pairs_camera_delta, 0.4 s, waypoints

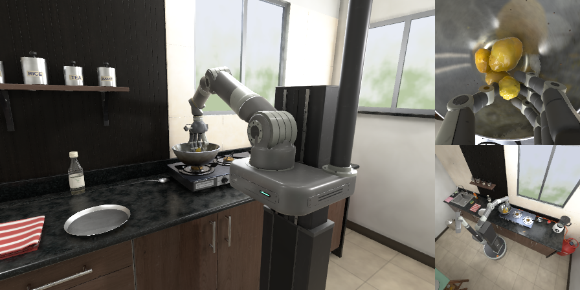R -103 31 1389, 6 99 13, -62 -6 78, 34, tips 0 -27 176, 30 21 178, 0 30 179, -30 20 177. Base. Camera 1346, 1 -98 -21

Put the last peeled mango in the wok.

position x=+0 y=+0 z=+0 rotation rx=-0.2 ry=-0.1 rz=+0.0 grip=+9 thumb thumb_x=+0 thumb_y=-7 thumb_z=+0 index index_x=+0 index_y=+10 index_z=+0 middle middle_x=+0 middle_y=+1 middle_z=-1 ring ring_x=+0 ring_y=+10 ring_z=+1 | base forward=+0 left=+0 turn_left=+0.0
